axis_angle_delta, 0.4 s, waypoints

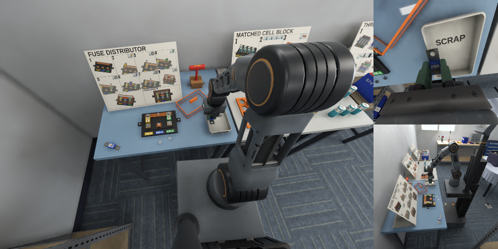R 384 15 69, -1 1 -100, 5 -100 -1, 22. Base. Head -4 60. Camera 6 162 649, 50 -3 -87, -7 -100 0

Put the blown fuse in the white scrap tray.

position: -0.2 -3.5 -0.7; rotation: -0.99 0.02 0.13 0.4; gripper: 0.0
base: 0.0 0.0 0.0
head: 0.1 -0.1
